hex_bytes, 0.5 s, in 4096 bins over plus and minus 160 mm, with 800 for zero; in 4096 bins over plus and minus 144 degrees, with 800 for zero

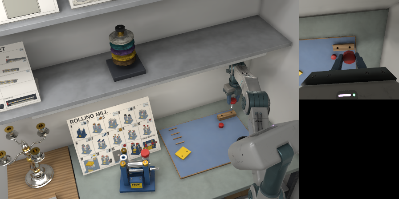R 373 1288 1344, 0 100 0, 94 0 33, 39. Base. Camera 1417, -4 68 73, 100 6 0

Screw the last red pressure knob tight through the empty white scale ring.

83164972880080361AFFC800800800
